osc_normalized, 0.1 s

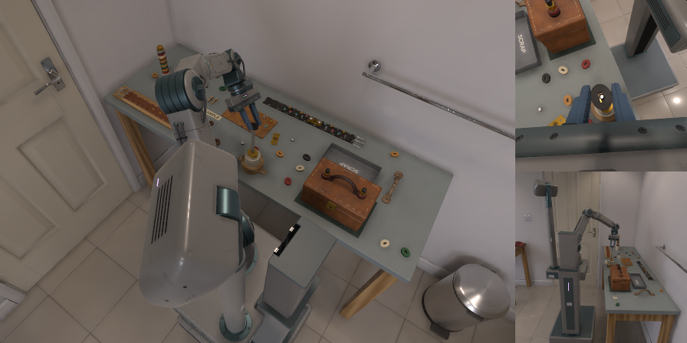R 255 -377 249, -61 14 -78, 24 97 -1, 27. Base. Camera -203 275 1118, 31 -47 -82, -81 -59 3

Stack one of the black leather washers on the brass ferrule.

[0.000, 0.000, -0.070, 0.000, 0.000, 0.000, 0.69, 0.000, 0.000, 0.000]
